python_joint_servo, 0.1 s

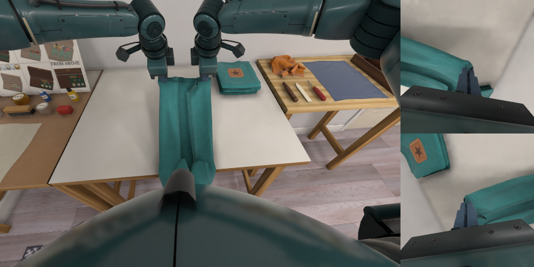R joints 104 18 -108 78 86 -69 -27, 600 -70 980, 38 0 -93, -93 1 -38, 3. L joints 105 17 -110 76 87 -67 -29, 607 67 981, 38 0 -92, 92 0 38, 4. Torso joints 379. Base. Head -6 52. Camera 105 -7 1301, 62 -6 -78, -10 -100 0
right.servo_j([1.808, 0.319, -1.877, 1.369, 1.497, -1.198, -0.478])
right.gripper.move(0.003)
left.servo_j([1.828, 0.290, -1.913, 1.333, 1.527, -1.174, -0.497])
left.gripper.move(0.004)
torso.move(0.379)
base.move(0.000, 0.000, 0.000)
head.move(-0.098, 0.901)

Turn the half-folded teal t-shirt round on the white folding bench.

right.servo_j([1.774, 0.298, -1.884, 1.310, 1.457, -1.153, -0.492])
right.gripper.move(0.000)
left.servo_j([1.794, 0.270, -1.920, 1.279, 1.487, -1.130, -0.509])
left.gripper.move(0.000)
